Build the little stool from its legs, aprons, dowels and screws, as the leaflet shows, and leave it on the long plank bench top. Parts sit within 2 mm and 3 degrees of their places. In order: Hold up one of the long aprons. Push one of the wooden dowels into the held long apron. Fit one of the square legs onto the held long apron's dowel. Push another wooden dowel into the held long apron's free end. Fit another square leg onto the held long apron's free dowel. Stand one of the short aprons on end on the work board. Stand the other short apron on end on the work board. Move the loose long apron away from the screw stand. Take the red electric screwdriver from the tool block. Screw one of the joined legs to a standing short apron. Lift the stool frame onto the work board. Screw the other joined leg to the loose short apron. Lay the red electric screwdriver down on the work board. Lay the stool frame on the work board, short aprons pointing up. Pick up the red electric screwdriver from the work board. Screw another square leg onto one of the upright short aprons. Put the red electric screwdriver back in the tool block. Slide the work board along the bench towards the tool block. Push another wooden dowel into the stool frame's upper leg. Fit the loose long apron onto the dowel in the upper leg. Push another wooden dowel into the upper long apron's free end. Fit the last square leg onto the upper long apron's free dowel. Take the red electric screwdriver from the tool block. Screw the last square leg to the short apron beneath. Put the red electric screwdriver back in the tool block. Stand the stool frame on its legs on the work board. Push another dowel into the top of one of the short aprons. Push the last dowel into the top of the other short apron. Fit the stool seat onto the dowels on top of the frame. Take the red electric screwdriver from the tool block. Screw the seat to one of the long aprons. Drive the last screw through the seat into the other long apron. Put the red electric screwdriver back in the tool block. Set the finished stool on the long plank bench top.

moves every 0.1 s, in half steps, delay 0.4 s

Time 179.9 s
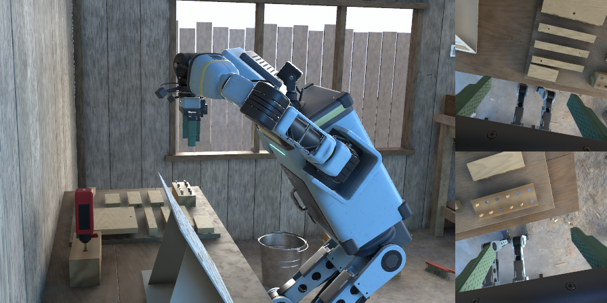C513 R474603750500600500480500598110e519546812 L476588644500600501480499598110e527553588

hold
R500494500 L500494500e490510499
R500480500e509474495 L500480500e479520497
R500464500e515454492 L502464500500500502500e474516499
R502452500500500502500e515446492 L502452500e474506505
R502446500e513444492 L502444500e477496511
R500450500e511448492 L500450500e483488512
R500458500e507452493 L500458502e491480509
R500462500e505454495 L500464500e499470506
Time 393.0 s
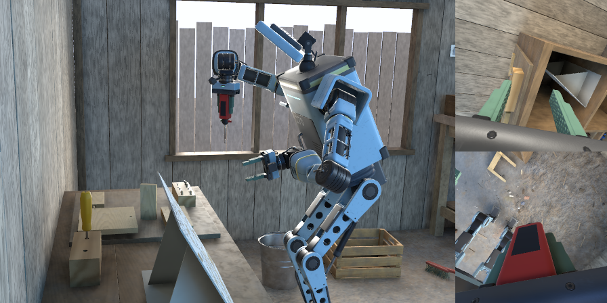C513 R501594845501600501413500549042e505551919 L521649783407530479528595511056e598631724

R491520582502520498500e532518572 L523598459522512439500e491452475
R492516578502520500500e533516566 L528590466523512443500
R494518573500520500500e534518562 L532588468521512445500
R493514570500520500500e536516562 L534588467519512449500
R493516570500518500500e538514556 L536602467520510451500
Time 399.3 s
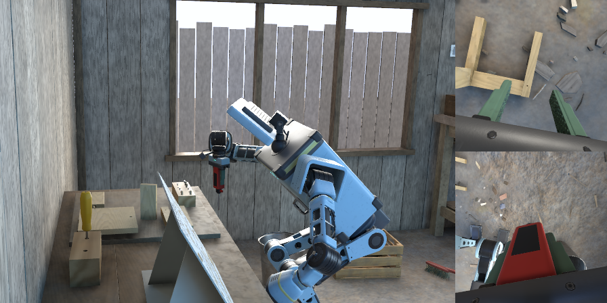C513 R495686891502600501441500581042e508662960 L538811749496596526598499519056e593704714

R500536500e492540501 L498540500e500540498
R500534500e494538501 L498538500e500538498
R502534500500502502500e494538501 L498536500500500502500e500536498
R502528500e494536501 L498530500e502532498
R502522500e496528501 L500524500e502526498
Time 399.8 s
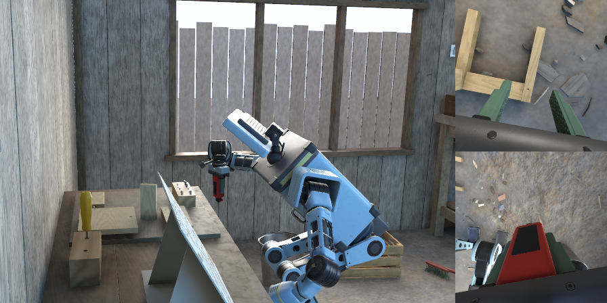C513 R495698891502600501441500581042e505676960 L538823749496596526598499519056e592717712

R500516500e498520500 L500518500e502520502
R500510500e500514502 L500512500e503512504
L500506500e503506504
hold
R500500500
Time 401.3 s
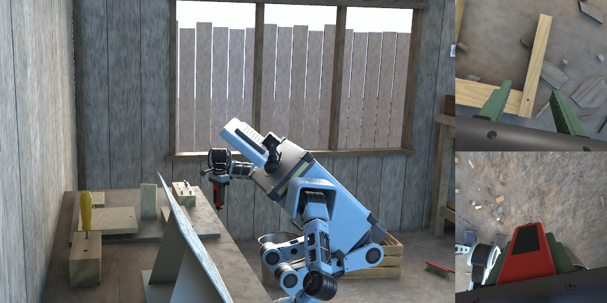C513 R495706892501600501441500581042e504685960 L539842751496597525598500519056e591731717

L497538508
L497534508498500500500
L499520504
hold
hold
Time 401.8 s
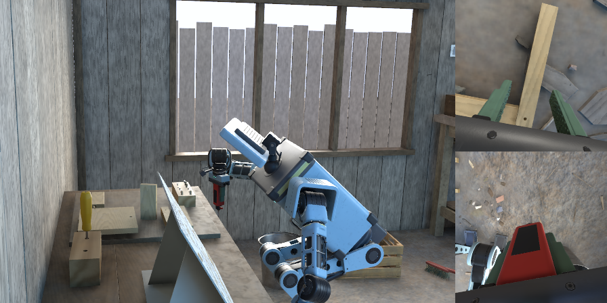C513 R495706892501600501441500581042e504685960 L539855754495597524598500519056e586740728

L500500502500500500460
L500500500500500500460
L500500500500500500463
hold
hold
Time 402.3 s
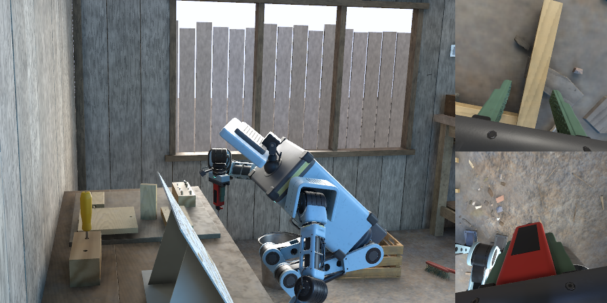C513 R495706892501600501441500581042e504685960 L539858754495597524598500519056e585742730

hold
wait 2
L500482500
L502464500
L504454499
L512448502
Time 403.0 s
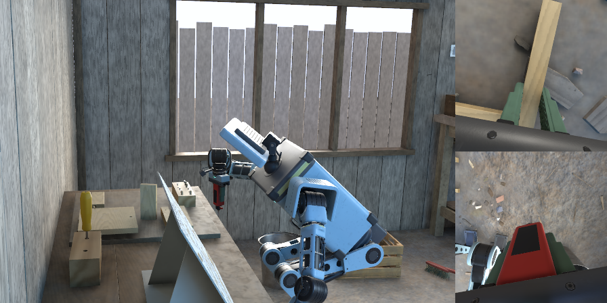C513 R495706892501600501441500581042e504685960 L539858754495597524598500518023e585742730

L522436501
L533426502
L539422503
L541420505
L539420503
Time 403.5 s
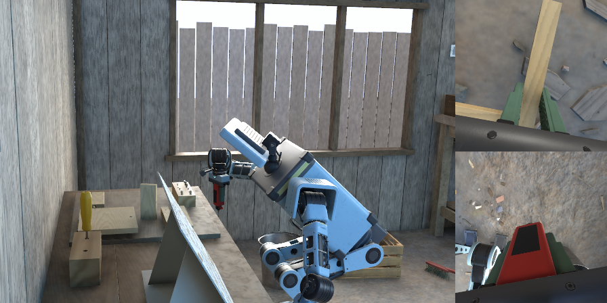C513 R495706892501600501441500581042e504685960 L542845754496597524598500519023e592735721

L539422503
L537428503
L533436504
L520462501
L506486501
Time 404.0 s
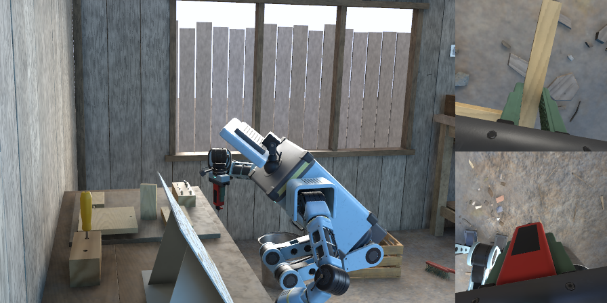C513 R495706892501600501441500581042e504685960 L552824755495597524598500519023e602719709

hold
hold
hold
hold
L500500498
L498500498
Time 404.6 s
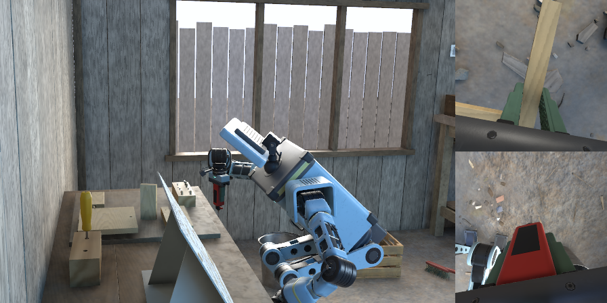C513 R495706892501600501441500581042e504685960 L556815756496597524598500519023e605712705

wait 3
R500496500 L500498498
R500492500 L500494500
R502486500e502488502 L500488500e500488498
R502480500e504480501 L500480500e502480498
R500472500e504474501 L500472498e506476499
R500466500e504468501 L500466498e508472499
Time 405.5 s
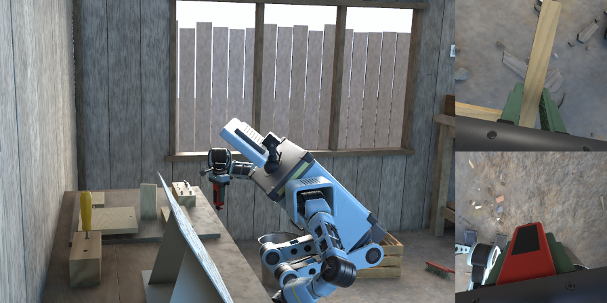C513 R495706892501600501441500581042e504685960 L556815755496597524598500519023e604712705

R500460500e506460501 L498460498499500504500e508466499
R502452500e506456499 L498454500e508460499
R502446500e506454497 L500448500e508456499
R500444500498500502500e506452497 L498444500e508454499
R500450500e508456499 L498452500e508460501
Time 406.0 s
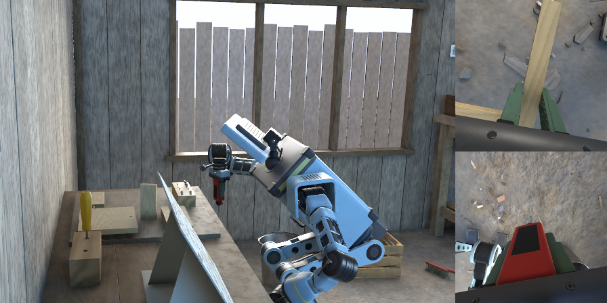C513 R496699892501600501441500581042e504679960 L556808755496597524598500519023e605707705

R500456500e508458499 L498458500e507464505
R500458500e510458499 L500460500e507462505
R500454500e510454499 L498454498e509458505
R502454500e510452499 L498454498e509458505
R502456500e510456499 L500458500e509460507
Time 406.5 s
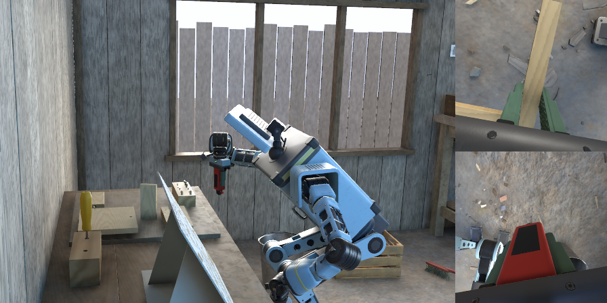C513 R496686892501600500441500581042e506667959 L556795755495597524598501519023e607696705

R500456500e510456499 L500458500e509460507
R500454500e510454499 L500454500e509458505
R500456500e510456499 L498456498e507460505
R500456500e510456499 L498456498e507460505
R500456500e510456499 L498456500e507458505
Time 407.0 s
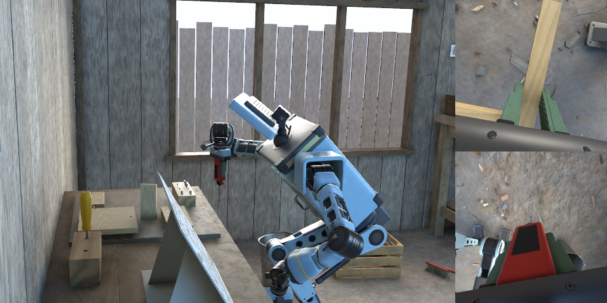C513 R496673892501600501441500581042e509653959 L556783755495597524598501519023e609683707

R500454500e510454499 L500454500e507458505
R500456500e508456499 L500456500e507460505
R500458500e508458499 L500460500e507462505
R500460500e508460497 L498460500e505462505
R500454500e508456497 L500456498e504458503
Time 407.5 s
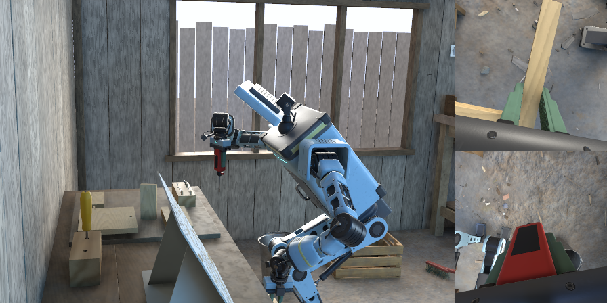C513 R496662892501600501441500581042e511643959 L556772755495597524598501519023e611674708

R500456500e506456497 L500456498e504458503
R500458500e506458499 L500460500e504462503
R500460500e506460499 L500460500e504462503
R500456500e506458497 L500456500e504460501
R500456500e504458497 L500456500e504460501
